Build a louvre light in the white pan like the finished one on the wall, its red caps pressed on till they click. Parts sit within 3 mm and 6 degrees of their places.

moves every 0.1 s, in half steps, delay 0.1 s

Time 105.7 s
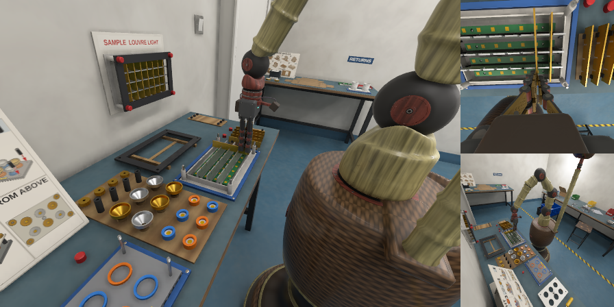C531 R520595410499600500535500594002e563439373

R503516499
R503508499
hold
hold
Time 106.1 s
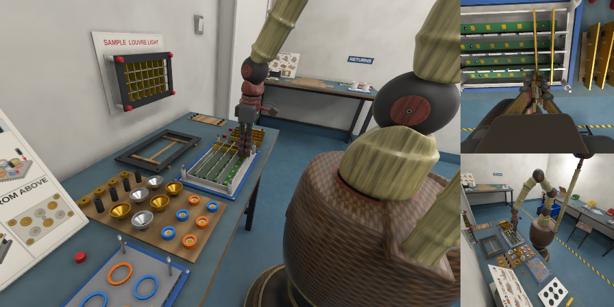C531 R520598410499600500535500594002e562440374

hold
hold
R500498500500500500510
R500498500500500500507
hold
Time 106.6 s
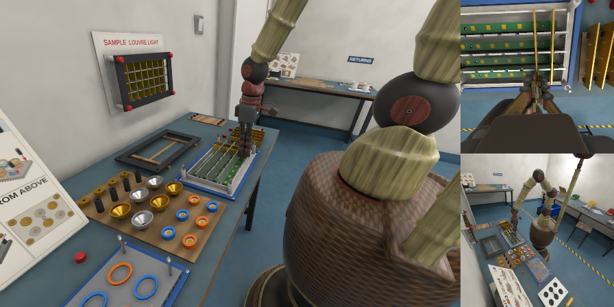C531 R519598410499600500535500594002e562440374

hold
hold
hold
R503498499
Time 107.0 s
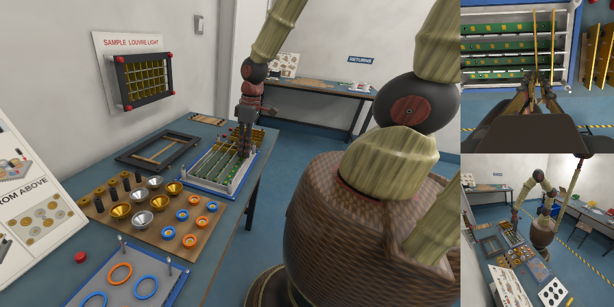C531 R519598410499600500535500594013e562440374

hold
R503490499
R502478501
R503460503
R507442505
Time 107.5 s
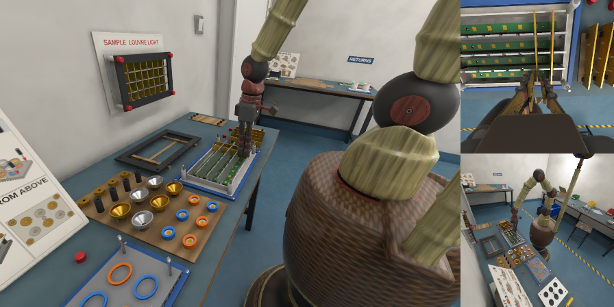C531 R519595410499600500535500594013e564438372

R513438525
R525452557500498500500
R536470583
R541488592498496499500
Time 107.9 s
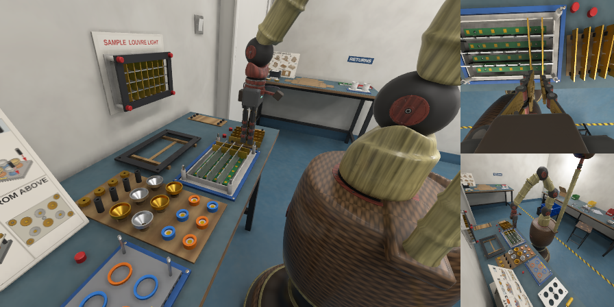C531 R523584419499600500534500594013e570435371

R543496593
R544500593501496498500
R544498593503496499500
R543498593
